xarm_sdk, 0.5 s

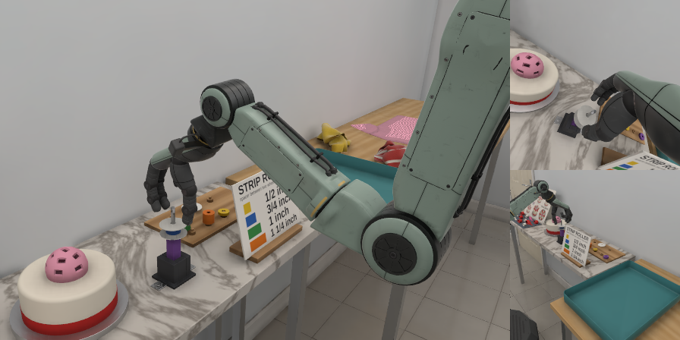R 550 162 155, 0 -1 -100, 98 20 0, 61, tips 19 16 149, 31 96 150, 9 96 150, -13 48 79. Base. Camera -165 511 552, 74 -56 -36, -59 -81 5
arm.set_servo_cartesian([550.4, 162.4, 155.4, -179.8, 0.3, 101.5])
arm.set_gripper_position(450)
arm.move_thumb(19.1, 16.2, 148.7)
arm.move_index(30.7, 96.3, 149.6)
arm.move_middle(8.6, 96.4, 149.8)
arm.move_ring(-13.5, 48.3, 79.4)
base.move(0.0, 0.0, 0.0)

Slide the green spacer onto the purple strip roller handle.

arm.set_servo_cartesian([625.2, 120.4, 156.8, -170.7, 3.5, 90.6])
arm.set_gripper_position(454)
arm.move_thumb(19.3, 16.4, 148.8)
arm.move_index(30.7, 96.1, 149.6)
arm.move_middle(8.6, 95.8, 149.8)
arm.move_ring(-13.5, 48.4, 79.1)
